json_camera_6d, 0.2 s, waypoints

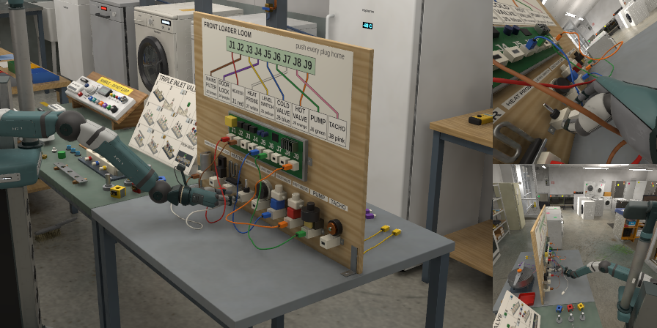R -46 101 2457, 85 -6 52, 51 32 -80, 18, tips 15 24 124, 15 69 125, 6 44 75. Base. Camera 995, -1 -94 -33
{"arm": {"position": [-0.046, 0.101, 2.457], "rotation": [0.123, -0.945, -0.304, 0.513, 0.322, -0.796], "gripper": 0.018, "thumb": [0.015, 0.024, 0.124], "index": [0.015, 0.069, 0.125], "middle": [0.006, 0.044, 0.075]}, "base": [0.000, 0.000, 0.000]}

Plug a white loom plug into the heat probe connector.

{"arm": {"position": [-0.049, 0.107, 2.452], "rotation": [0.115, -0.951, -0.288, 0.507, 0.306, -0.806], "gripper": 0.018, "thumb": [0.015, 0.023, 0.124], "index": [0.015, 0.070, 0.125], "middle": [0.006, 0.043, 0.074]}, "base": [0.000, 0.000, 0.001]}
